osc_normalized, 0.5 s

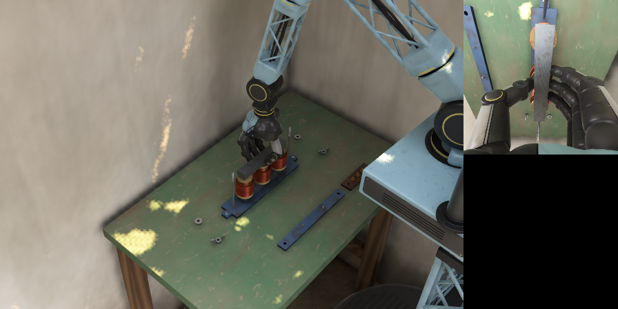R 571 154 944, 0 0 -100, 100 7 0, 24, tips 0 -23 175, 30 24 178, 0 24 178, -30 24 178. Camera -345 1143 2269, 52 -49 -70, -69 -72 -1

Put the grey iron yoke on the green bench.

[-0.192, 0.089, 0.123, 0.000, 0.000, 0.000, 0.90, 0.000, 0.032, -0.010, 0.000, -0.029, -0.006, 0.000, -0.029, -0.006, 0.000, -0.025, -0.009]
